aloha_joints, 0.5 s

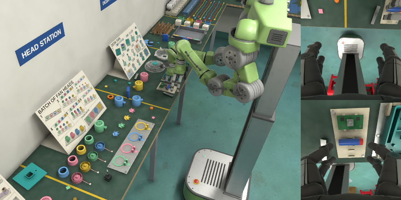R joints -2 -16 64 41 145 108 -122, 490 -186 50, 0 0 -100, -1 -100 0, 77, tips 19 -46 147, 18 46 147, -18 47 147, -18 -46 147. L joints -32 -33 87 58 121 147 -117, 389 5 211, 0 0 -100, 0 -100 0, 126, tips 18 74 147, 18 -74 147, -18 -74 147, -18 74 147. Torso joints 785. Base. Camera 72 1331 1197, 27 -72 -64, -93 -37 3
[-0.559, -0.572, 1.517, 1.014, 2.106, 2.565, -2.047, 1.00, 0.018, 0.074, 0.147, 0.018, -0.074, 0.147, -0.018, -0.074, 0.147, -0.018, 0.074, 0.147, -0.030, -0.274, 1.109, 0.722, 2.537, 1.885, -2.130, 0.61, 0.019, -0.046, 0.147, 0.018, 0.046, 0.147, -0.018, 0.047, 0.147, -0.018, -0.046, 0.147, 0.785, 0.000, 0.000, 0.000]

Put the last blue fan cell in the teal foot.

[-0.559, -0.573, 1.517, 1.014, 2.106, 2.565, -2.047, 1.00, 0.018, 0.074, 0.147, 0.018, -0.074, 0.147, -0.018, -0.074, 0.147, -0.018, 0.074, 0.147, -0.027, -0.239, 1.034, 0.705, 2.575, 1.807, -2.097, 0.61, 0.019, -0.047, 0.147, 0.018, 0.047, 0.147, -0.018, 0.047, 0.147, -0.018, -0.047, 0.147, 0.785, 0.000, 0.000, 0.000]
